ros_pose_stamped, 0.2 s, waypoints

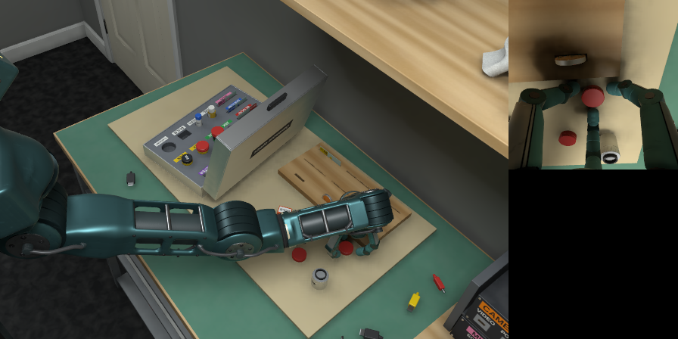R 654 -155 885, 0 0 -100, -45 -89 0, 43, tips 0 -30 153, 26 15 152, -26 15 152. Base. Camera 92 -593 1900, 38 55 -75, 83 -55 1
pose: {position: {x: 0.6542, y: -0.1547, z: 0.8853}, orientation: {x: 0.972, y: -0.233, z: 0.001, w: 0.000}}
gripper: {position: 0.0435}
thumb: {thumb_x: 0.0000, thumb_y: -0.0304, thumb_z: 0.1526}
index: {index_x: 0.0260, index_y: 0.0150, index_z: 0.1523}
middle: {middle_x: -0.0257, middle_y: 0.0149, middle_z: 0.1523}
base: {forward: 0.0000, left: 0.0000, turn_left: 0.000}

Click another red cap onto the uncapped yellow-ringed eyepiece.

pose: {position: {x: 0.6541, y: -0.1548, z: 0.8862}, orientation: {x: 0.972, y: -0.233, z: 0.000, w: 0.001}}
gripper: {position: 0.0355}
thumb: {thumb_x: 0.0000, thumb_y: -0.0251, thumb_z: 0.1526}
index: {index_x: 0.0227, index_y: 0.0134, index_z: 0.1523}
middle: {middle_x: -0.0224, middle_y: 0.0130, middle_z: 0.1522}
